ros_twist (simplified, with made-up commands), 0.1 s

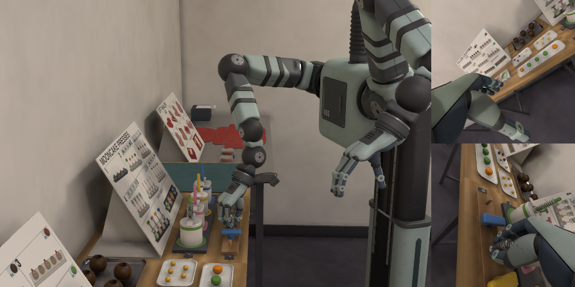R 436 25 18, 0 0 -100, 90 44 0, 8, tips 13 28 104, 20 48 105, 5 48 105, -8 34 53. L 307 471 273, 0 0 -100, -100 0 0, 81, tips 13 10 103, 18 -89 104, 3 -89 105, -11 -90 102. Base. Camera 805 1329 625, -23 -94 -26, -97 25 -2

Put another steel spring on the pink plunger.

right_twist: {linear: {x: 0.011, y: -0.004, z: 0.086}, angular: {x: 0.00, y: 0.00, z: 0.00}}
right_gripper: {position: 0.000}
right_thumb: {thumb_x: 0.000, thumb_y: 0.000, thumb_z: 0.000}
right_index: {index_x: 0.000, index_y: 0.000, index_z: 0.000}
right_middle: {middle_x: 0.000, middle_y: 0.000, middle_z: 0.000}
right_ring: {ring_x: 0.000, ring_y: 0.000, ring_z: -0.015}
left_twist: {linear: {x: 0.000, y: 0.000, z: 0.000}, angular: {x: 0.00, y: 0.00, z: 0.00}}
left_gripper: {position: 0.081}
left_thumb: {thumb_x: 0.000, thumb_y: 0.000, thumb_z: 0.000}
left_index: {index_x: 0.000, index_y: 0.000, index_z: 0.000}
left_middle: {middle_x: 0.000, middle_y: 0.000, middle_z: 0.000}
left_ring: {ring_x: 0.000, ring_y: 0.000, ring_z: 0.000}
cmd_vel: {linear: {x: 0.000, y: 0.000}, angular: {z: 0.00}}
